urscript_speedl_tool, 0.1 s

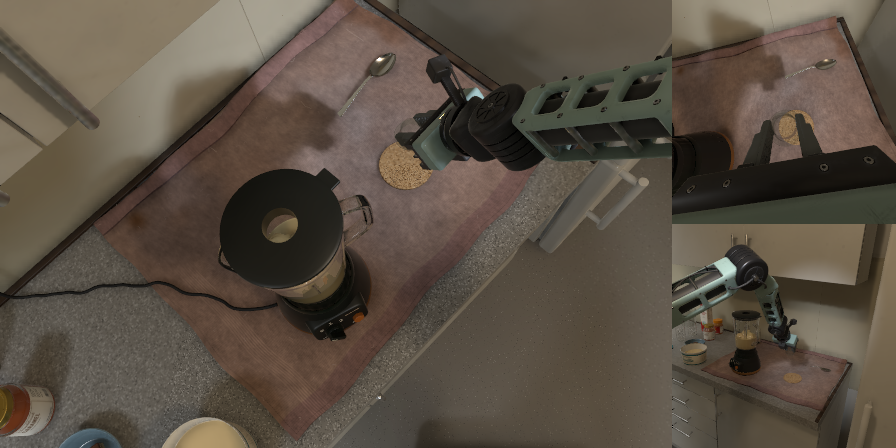R 16 712 406, -48 75 46, 69 0 72, 31. Camera 1779, -13 93 34, 99 14 0

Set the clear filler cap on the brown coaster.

speedl(in_tool([-0.114, 0.027, 0.196, -0.16, 0.07, 0.14]), a=5)
rq_move(255)
